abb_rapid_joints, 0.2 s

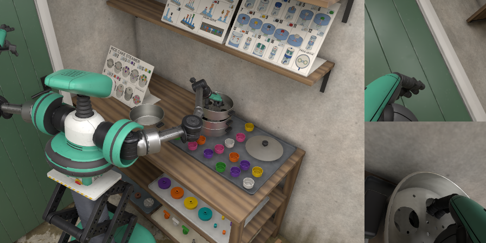R joints 92 38 -79 64 -130 74 -119, 708 -301 926, 0 0 -100, 86 -52 0, 44, tips 15 18 123, 23 80 125, 7 75 124, -10 43 56, -22 42 51. L joints 126 109 -16 124 82 -107 36, 150 471 1383, 72 30 -62, -44 -49 -75, 96, tips 15 12 123, 21 -106 124, 4 -106 125, -13 -107 122, -28 -104 102. Torso joints 216. Base. Camera -699 -896 2052, 68 38 -63, 49 -87 0
T_ROB_R: MoveAbsJ [91.6,37.6,-78.7,64.5,-130.3,74.0,-119.2], vmax, fine, tool0;
T_ROB_R: g_MoveTo 44.2;
T_ROB_R: Set_thumb [15.2,18.4,123.4];
T_ROB_R: Set_index [22.6,80.3,124.6];
T_ROB_R: Set_middle [6.7,74.9,124.1];
T_ROB_R: Set_ring [-10.1,43.0,55.9];
T_ROB_R: Set_little [-21.9,41.8,50.9];
T_ROB_L: MoveAbsJ [126.1,108.7,-16.2,124.4,82.0,-106.8,36.3], vmax, fine, tool0;
T_ROB_L: g_MoveTo 96.0;
T_ROB_L: Set_thumb [15.1,12.0,123.1];
T_ROB_L: Set_index [21.1,-105.7,124.2];
T_ROB_L: Set_middle [4.0,-106.2,125.3];
T_ROB_L: Set_ring [-12.5,-106.9,121.5];
T_ROB_L: Set_little [-28.1,-104.4,102.2];
Set_torso [216.2];
Set_base [0.0,0.0,0.0];

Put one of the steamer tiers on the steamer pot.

T_ROB_R: MoveAbsJ [93.1,37.4,-78.2,64.2,-129.6,75.4,-120.2], vmax, fine, tool0;
T_ROB_R: g_MoveTo 29.4;
T_ROB_R: Set_thumb [17.5,44.8,117.4];
T_ROB_R: Set_index [22.5,63.2,122.6];
T_ROB_R: Set_middle [6.2,61.3,120.3];
T_ROB_R: Set_ring [-10.2,43.2,55.8];
T_ROB_R: Set_little [-21.2,41.0,51.5];
T_ROB_L: MoveAbsJ [126.2,108.7,-16.3,124.4,82.1,-106.8,36.2], vmax, fine, tool0;
Set_base [0.0,0.1,0.0];
